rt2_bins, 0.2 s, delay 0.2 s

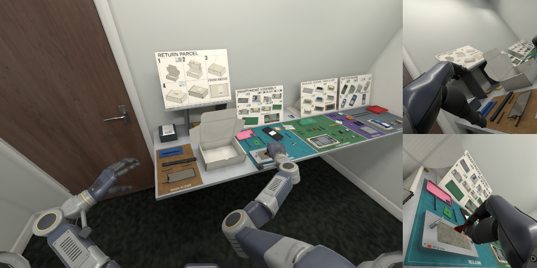R 638 -384 94, 56 -24 -80, 82 3 57, 0, tips 16 41 123, 18 50 125, 6 45 63, -10 43 56, -22 41 51. L 429 282 175, 64 -51 -57, -45 35 -82, 96, tips 15 12 123, 21 -106 124, 4 -106 125, -13 -107 122, -28 -104 102. Base. Head 0 40. Camera 118 0 664, 76 0 -65, 0 -100 0

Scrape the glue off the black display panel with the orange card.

0 127 126 112 127 118 130 254 128 128 128 128 128 128 128 128 128 128 128 128 128 128 128 128 128 128 128 128 128 0 128 128 128 128 128 128 128 128 128 128 128 128 128 128 128 128 128 128 128 128
